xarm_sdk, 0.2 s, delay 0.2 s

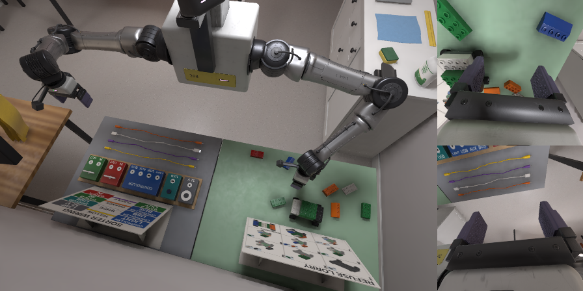R 315 -449 435, 0 0 -100, 0 -100 0, 94. L 317 433 100, 0 0 -100, -97 25 0, 84. Camera 689 230 1110, -40 -16 -90, -23 97 -7
right.set_servo_cartesian([315.3, -449.5, 435.4, 180.0, 0.0, 0.0])
right.set_gripper_position(850)
left.set_servo_cartesian([317.2, 432.8, 99.8, 180.0, 0.1, -104.3])
left.set_gripper_position(763)

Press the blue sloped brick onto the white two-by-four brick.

right.set_servo_cartesian([315.5, -449.4, 435.3, 179.9, 0.0, 0.0])
left.set_servo_cartesian([238.3, 395.9, 78.8, 179.8, -0.3, -110.5])
